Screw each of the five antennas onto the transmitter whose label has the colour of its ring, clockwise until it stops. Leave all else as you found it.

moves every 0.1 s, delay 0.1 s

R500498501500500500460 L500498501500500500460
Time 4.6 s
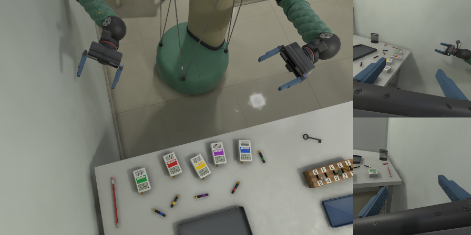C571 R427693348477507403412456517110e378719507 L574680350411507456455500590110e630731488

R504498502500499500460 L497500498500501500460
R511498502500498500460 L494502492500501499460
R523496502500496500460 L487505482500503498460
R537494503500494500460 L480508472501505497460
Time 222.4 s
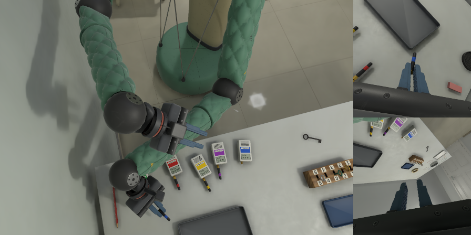C571 R514654288580559488531478593022e429663407 L487715241541575448433485427008e550714354

R500498502 L520485502485524497500
L520485504486523495500
L520485505486522493500
L520485506485522491500
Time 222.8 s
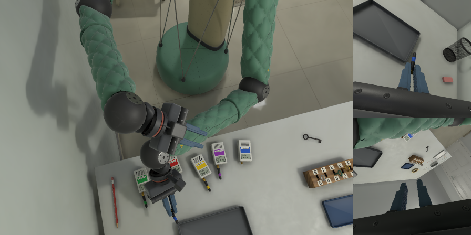C571 R514654288580559488531478593022e429663407 L495709242520560422412476459008e577718359

L518485508485520490500
L517485509486519490500
L517485510486519489500e555480506
L516484512485518488500
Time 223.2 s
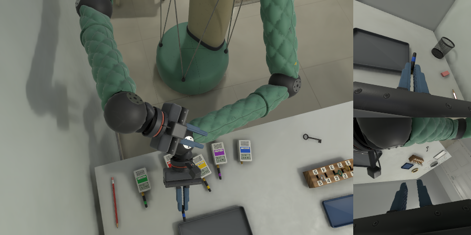C571 R514654288580559488531478593022e429663407 L503703245500539408401484493008e606712362

L515484515485517487500
L513484516485516486500
R499499501 L512485518484516486500
R498501501 L511486519484516486500
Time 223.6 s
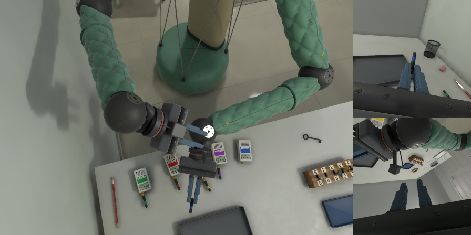C571 R514654288580559488531478593022e429664407 L510697251482520404402506520008e629700364

R495505501 L510485521484516486500e536470508
R492511501 L509484523483515486500e533472509
R488517500 L507485526482515486500e529474510
R485523499 L506485527482515486500e526477511
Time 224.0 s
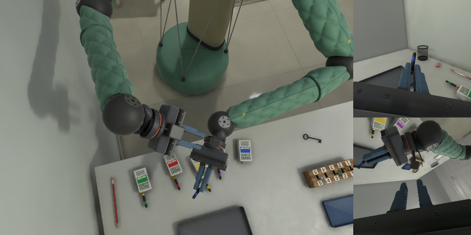C571 R512657287580559488531478593022e428665407 L514691259462504408413532537008e647685368

R484525499 L505486529482515487500
R487525499 L504487531482515487500
R493521499 L504486532482514488500
R499517500 L504487531483513490500
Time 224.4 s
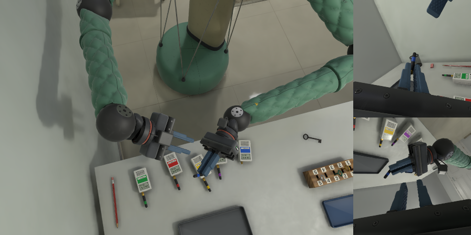C571 R506668286580559488531478593022e426670410 L516686272441490420432560542008e659674374

R503511500 L503489527485511492500
R504505500 L502491519489508494500
R503502500 L502494512493505496500
R502500501
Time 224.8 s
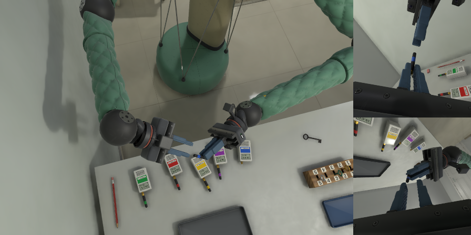C571 R507674286580559488531478593022e428672411 L517682283427483433448577538008e665677384

L500497503
L499497502
hold
hold
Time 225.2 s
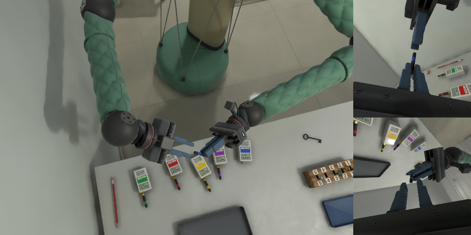C571 R507674285580559488531478593022e428672410 L517682284426483435450578537008e665678386

hold
R500498502
L499497502499500500500
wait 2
R502499501
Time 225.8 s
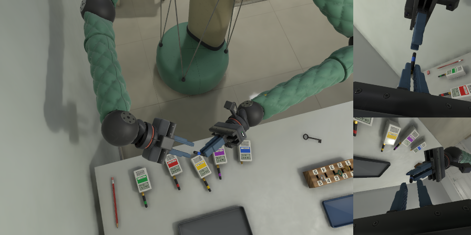C571 R507674285580559488531478593022e428673411 L517682284426482435450578536008e665679386

R504501501
R507504500
R510506499
R512507499
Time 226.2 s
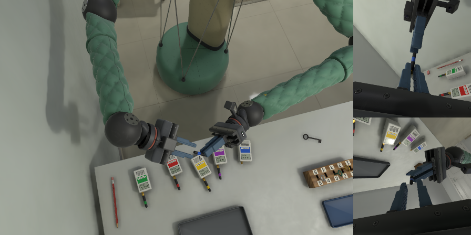C571 R510676285580559488531478593022e430673410 L517682284426482435450578536008e665679386

R511507499
R507505500
R505502501
R502499501
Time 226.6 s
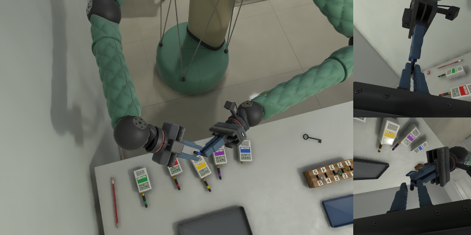C571 R514680284580559488531478593022e433674410 L517682284426482435450578536008e665679386

R501498501
hold
R500498502500500500478
hold
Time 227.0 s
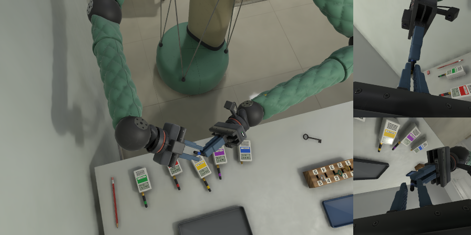C571 R514680284580559488531478593018e434674409 L517682284426482435450578536008e665679386

hold
hold
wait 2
L500498501500500500514
hold
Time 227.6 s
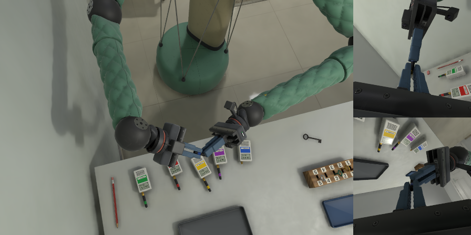C571 R514680284580559488530477593007e434674409 L517682284426482436450579536008e665679386

hold
hold
hold
hold
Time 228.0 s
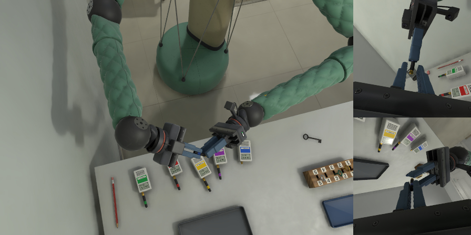C571 R514680284580559488531478593007e434674409 L517682284426482436450579536022e665680386

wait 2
L501498503
L503499504
L507500505500499500500
R498497502 L511501507501499501500
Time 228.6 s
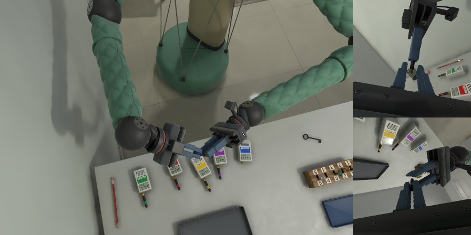C571 R514680284580559488531478593007e434674409 L518682284426482436450578536022e665680387

R495495502499500500500 L516501508502498503538
R493493503498499500500 L519501507504497506500
R492492503493495501500 L520499504508494510500
R492492503487490502500 L520496501511491513500
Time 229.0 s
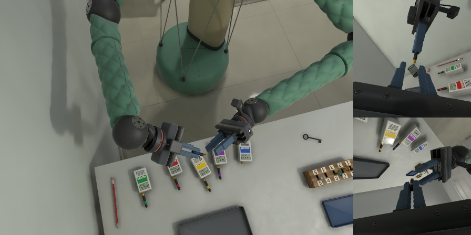C571 R512678284580559488530479593007e432674410 L524683287428481433445575538039e668683395

R492493503479484503500e500492497 L520496498514490515500e501501505
R493494503471479504500e500493497 L520499497515489516500e501499502
R494495502465475505500e501495497 L521502497517487516500e501498500
R495496503463473506500 L522505498518486514500
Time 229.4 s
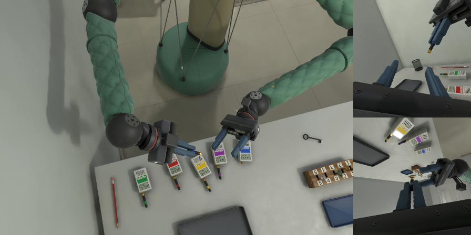C571 R509676285580559488508509599007e430673410 L533683286443482420426553541060e670683399

R495496503462472506500 L522508499518486512500
R495495503462472506500 L522512500519486511500
R495496503462473506500 L521514501520487510500
R495496502462472506500 L520517503521487508500
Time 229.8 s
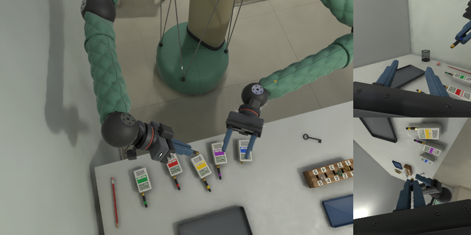C571 R507675285580559488468559574007e429673410 L543688285463497407410526535060e672680399

R496496502464473506500 L519520506521487506500
R497495503468477505500 L518522508522488504500
R497497503475482504500e501495498 L517522510522489503500
R498497502483488502500 L517523512523489502500
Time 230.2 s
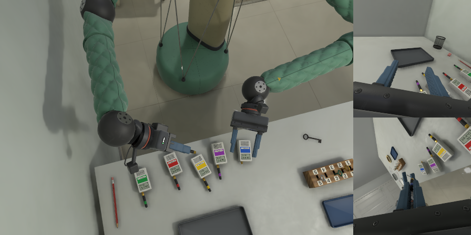C571 R505674285580559488443580517007e428673411 L551697286480524405403507523060e674674397

R498497502491493501500 L516523514524490500500
R499498502496497501500 L515524517525491499500
L513521518523492499500
L511517517520494499500
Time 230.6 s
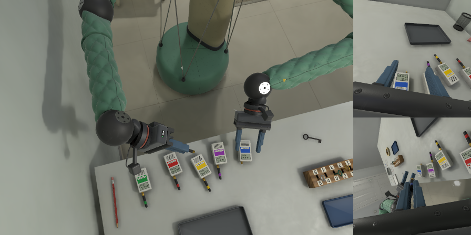C571 R504674286580559488440580496007e427672411 L558708292493556418400500509060e675667393

L508512515516496499500
L505508511511497499500
L503503506506498499500
hold
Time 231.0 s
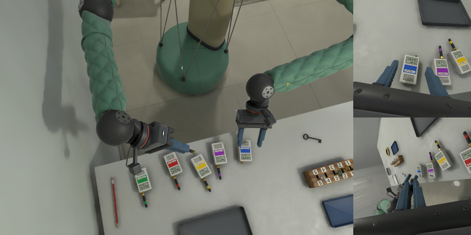C571 R504674286580559488440580496007e427672411 L562715298499575434400500501060e675663390

L500499501501500500500
L500498501
hold
L500500501
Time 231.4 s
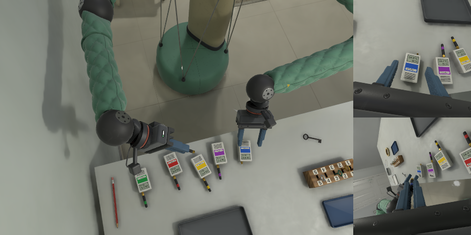C571 R504674286580559488440580496007e427672411 L562715298499576435400500501060e675662390

L500503500
L500506498
L499510496
L499513495
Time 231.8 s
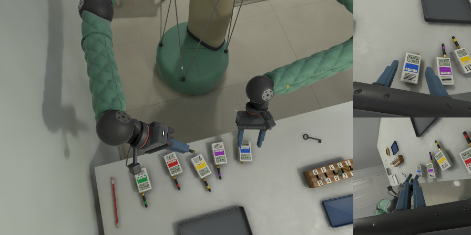C571 R504674286580559488440580496007e427672411 L562717297499576435400500501060e675662390

L499515494
L500515496
L500514498
L500511499
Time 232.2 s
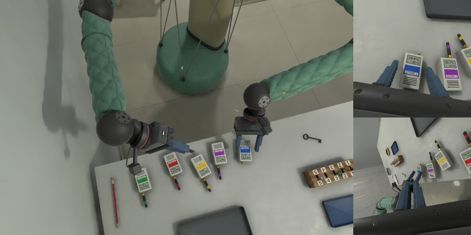C571 R504674286580559488440580496007e427672411 L562724295499576435400500501060e673662387

L500508501
L500506502
L500504501
hold
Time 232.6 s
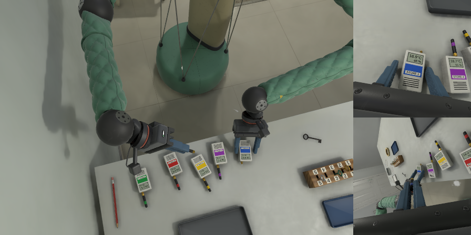C571 R504674286580559488440580496007e427672411 L562729294499576435400500501060e673663386

hold
L500498501500500500460
L500498501500500500460
L500498502500500500460
L500498502500500500460
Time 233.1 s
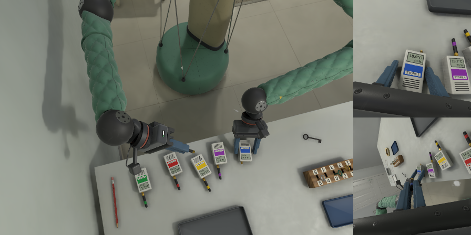C571 R504674286580559488440580496007e427672411 L562729294499576435400500501051e673663386

L500498501500500500490
L500498501500500500490
L500498501500500500490
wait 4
L500492502
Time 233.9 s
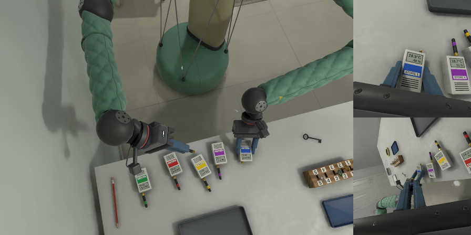C571 R504674286580559488440580496007e427672411 L562729294499576435400500501044e673663386

L500485501499501500500
L498476499498502502500
L494470496496504504500
L489468490493507507500
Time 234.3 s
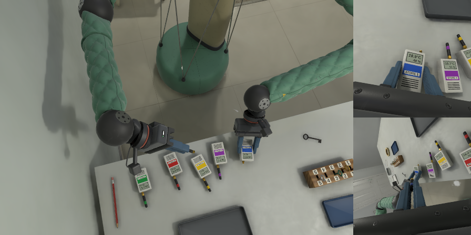C571 R504674286580559488440580496007e427672411 L561723293496575434400498503044e674662387

L484471485490510509500
L480474482487513512500
L478477480485515513500e499518512
L478479482485516513500
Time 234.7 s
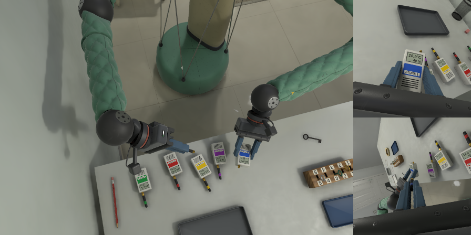C571 R504674286580559488440580496007e427672411 L552710285471559424404484524044e675667393

L478479485484517512500
L478478487484519511500
L479479489485519509500
L480479492485520507500
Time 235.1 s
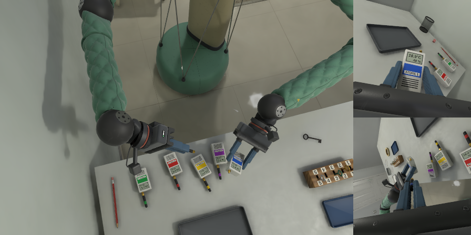C571 R504674286580559488440580496007e427672411 L544703279446538425416478549044e675670395

L481480494484521505500
L482482497485522504500
L483483499486523502500
L485485501486524500500
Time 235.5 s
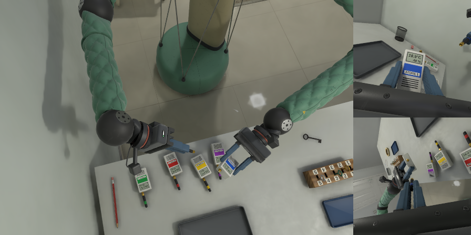C571 R504674286580559488440580496007e427672411 L536696276423519439436486576044e674665390

L486487503486526498500
R502498501 L489489505487527496500
R505498501 L492491506489527494500e484450459
R508500501 L494493506490525493500e480454460
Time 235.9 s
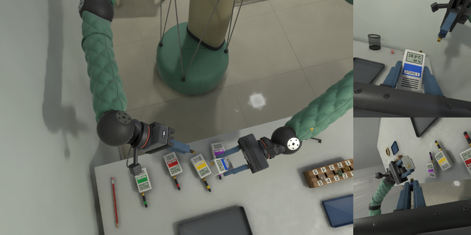C571 R505674285580559488440580496007e427672411 L530691277406513470470506595044e672648377

R510501501 L496494506492522493500
R510502501 L498495506495516494500
R509503501 L499495505497510496500
R506502501 L500496504498505498500
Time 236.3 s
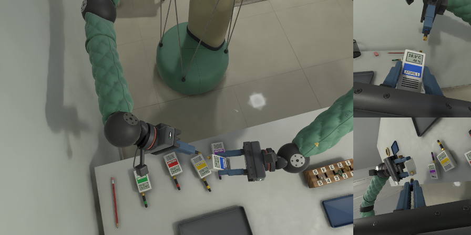C571 R509676285580559488440580496007e429673410 L529691278402520496499517599044e666634366

R504501502
hold
hold
hold
hold
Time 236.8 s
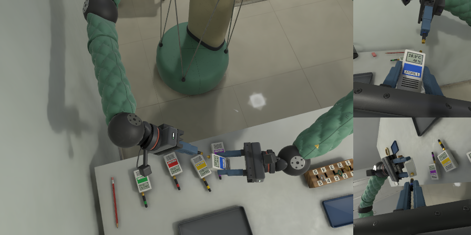C571 R510677285580559488440580496007e430673410 L528690278402521499502518598044e665632364

hold
hold
L502496504
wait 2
L501496503
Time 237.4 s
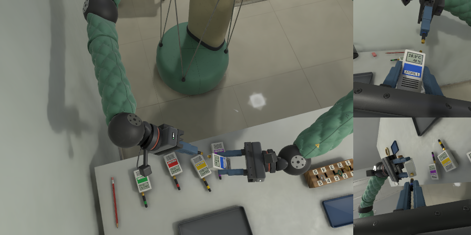C571 R511677285580559488440580496007e430673410 L529690278402521498502518598044e666633365

hold
R500498501 L501497503
R501498501
R502499501
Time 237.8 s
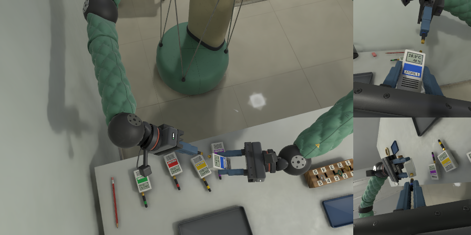C571 R511677285580559488440580496007e430673410 L529690278402521498502518598044e666633365

R504501501
R505502500
R506503499
R506503500
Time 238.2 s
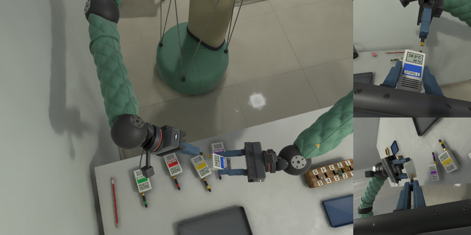C571 R513678284580559488440580496007e432673410 L529690278402521498502518598044e666633365

R506502501
R505501501
R503500501
R503500501
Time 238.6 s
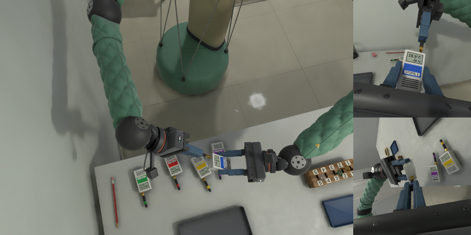C571 R515680284580559488440580496007e434674410 L529690278402521498502518598044e666633365

R502500501
hold
hold
hold
R500498501517513497500
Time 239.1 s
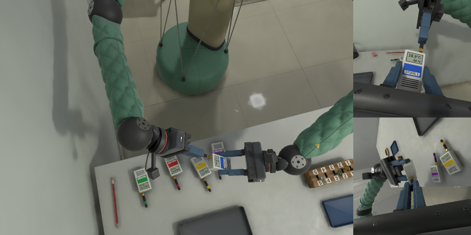C571 R515680284580559488440580496007e434674410 L529690278402521498502518598044e666633365

R500498501535526495500
R501499502542530494500
R500499502542531493500e507495495
R500499502542531493500
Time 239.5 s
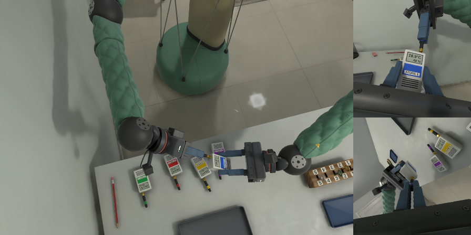C571 R515680284580559488452575546007e435674409 L529690278402521498502518598044e666633365

R500498501542530494500
R501498501543531494500
R501498502542531494500
R500499502541531494500e505494496
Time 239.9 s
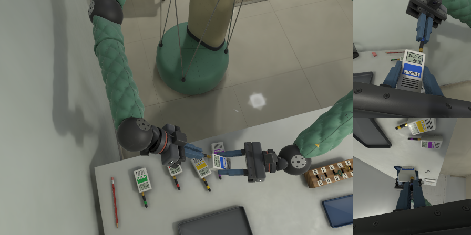C571 R515680284580559488498523597007e435675409 L529690278402521498502518598044e666633365

R500499502543532493500
R499498501543532493500
R500498501542531494500
R501499502543531494500
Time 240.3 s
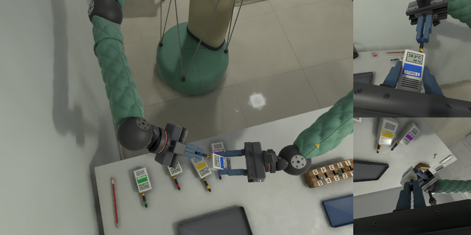C571 R515680284580559487537468587007e434675409 L529690278402522498502518598044e666633365

R501499502541531493500
R500499502542531493500e507494495
R500498502543531493500
R500498502543531494500
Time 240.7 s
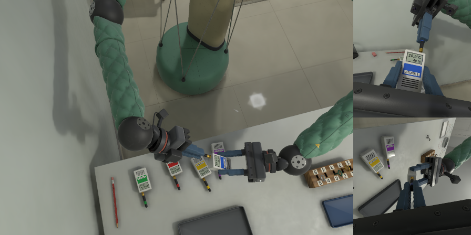C571 R516680284580559488559424527007e435675410 L529690278402522498502518598044e666633365

R500499502542531494500
R500499501542531493500
R500498501543531493500e508493495
R500498502543531494500
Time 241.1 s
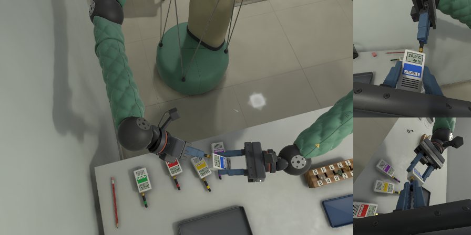C571 R515680284580559488546426451007e435675410 L529690278402521498502518598044e666633365

R500498502542531494500
R500498502542531494500
R500498502542531494500
R501499502543532493500e507495495
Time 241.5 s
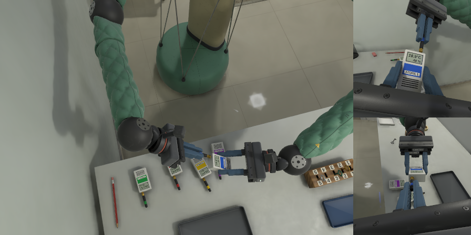C571 R515680284580559488506473404007e435675409 L529690278402521498502518598044e666633365

R500499501543532493500 Le493489490
R500498501542531494500
R500498502539529495500
R500498502525518496500
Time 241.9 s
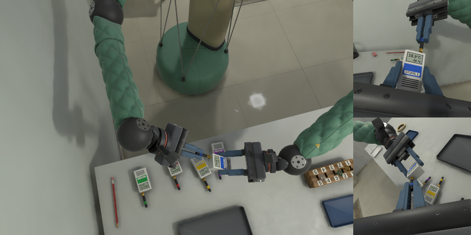C571 R515680284580559488461536415007e435675409 L529690278402521498502518598044e666633365

R500498501508506499500
hold
R500498502500500500500
hold
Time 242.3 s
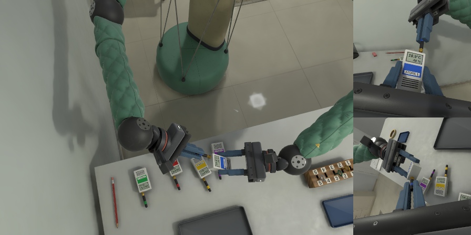C571 R515680284580559488450554432007e435675410 L529690278402521498502518598044e666633365

R500499501500500500510
R500499501500500500509
hold
hold
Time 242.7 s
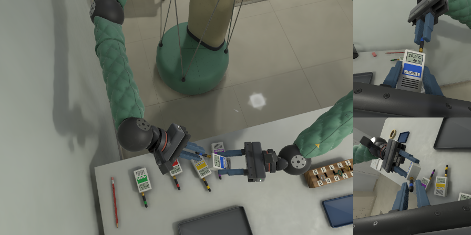C571 R515681283580559488450554433017e436675410 L529690278402521498502518598044e666633365

R500497502497498501500
R500497502482487503500
R500498502466475506500
R500498502458470507500
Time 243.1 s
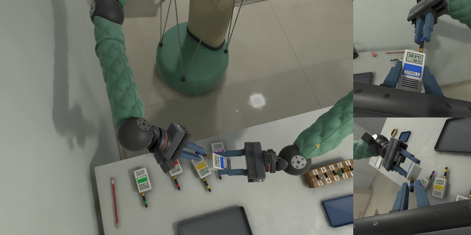C571 R515680284580559488455545423016e436675409 L529690278402521498502518598044e666633365

R500498502457468506500
R500498502457468507500e505492495
R500498501457469507500
R499498501456468507500
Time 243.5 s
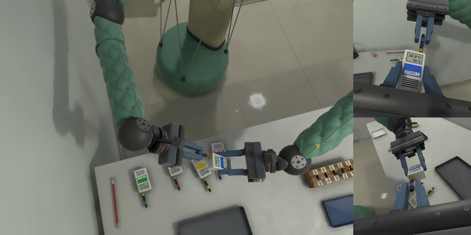C571 R516680284580559487502476403016e435675409 L529690278402521498502518598044e666633365

R500498502456467507500
R500497502457468507500
R500498502458469506500
R500498502457468507500
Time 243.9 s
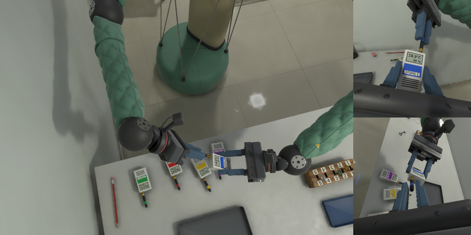C571 R516680284580559488541432440016e435675409 L529690278402521498502518598044e666633365

R500498502457468507500e506492495
R500497502457468507500
R499498501457468507500
R500498501457469507500
